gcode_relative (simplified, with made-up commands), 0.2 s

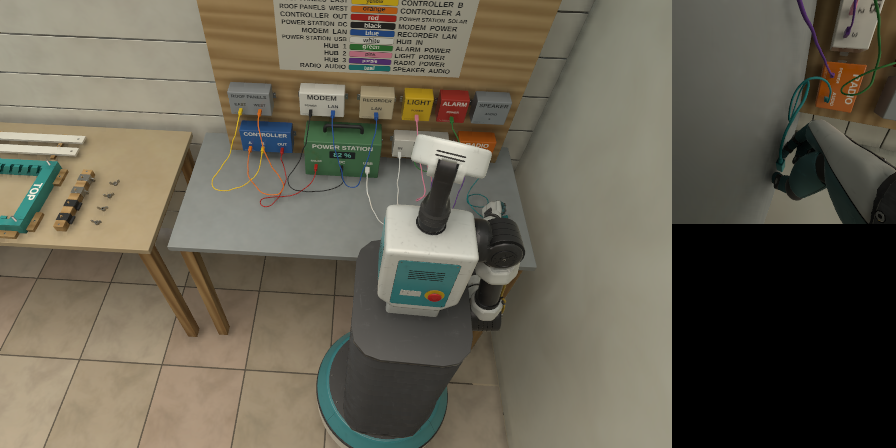R 449 -372 831, 31 -76 -57, 93 36 2, 12, tips 14 28 124, 15 67 126, 6 43 74, -10 40 66, -22 39 59. Base. Camera -648 164 2168, 60 5 -80, 9 -100 1

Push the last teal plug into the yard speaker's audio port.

G91 G1 X0.0 Y0.0 Z0.0 A0.0 B0.0 C0.0 S3.6
M100 (thumb) 0.2 5.7 -0.1
M100 (index) 0.0 -6.4 0.1
